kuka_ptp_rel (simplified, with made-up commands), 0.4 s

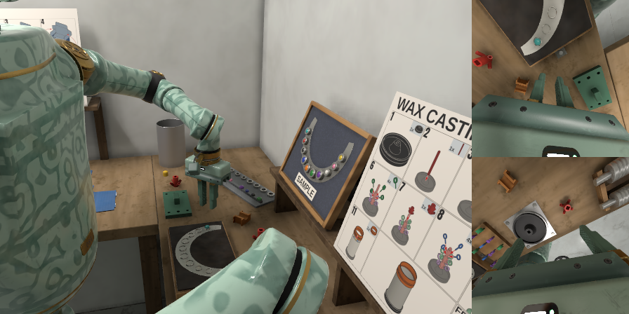R joints 61 59 -58 103 112 -116 81, 456 -342 962, 0 0 -100, -8 -100 0, 110. L joints 57 63 -74 123 97 -100 -33, 359 278 892, -1 -1 -100, -85 52 0, 21. Torso joints 366. Base. Camera 417 -594 1394, 2 92 -39, 100 -1 1

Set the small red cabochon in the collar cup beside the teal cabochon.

L: PTP_REL {A1 -3.76, A2 12.80, A3 3.48, A4 -5.32, A5 1.44, A6 10.07, A7 -13.49}
